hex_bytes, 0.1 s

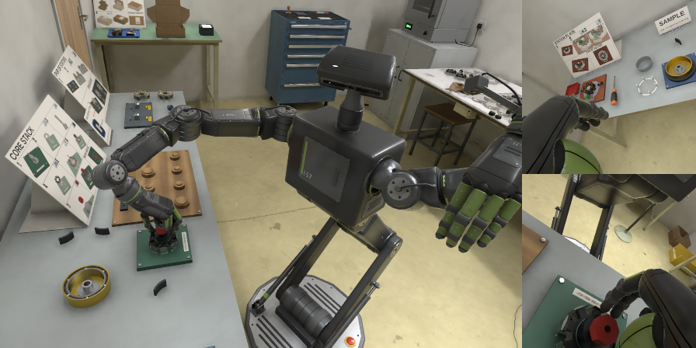R -230 702 737, 0 100 0, 98 0 18, 41, tips 15 19 124, 23 74 126, 6 75 126, -10 40 66, -22 40 59. L 337 337 408, 0 100 0, 76 0 65, 96, tips 15 12 123, 21 -106 124, 4 -106 125, -13 -107 122, -28 -104 102. Base. Camera 774, 4 56 83, 100 -7 0

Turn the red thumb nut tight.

800800800800800800C8D8008408008007C08008007C0800800800800800800800800800800800800800000800800800800800800800800800800800800800800800800800800
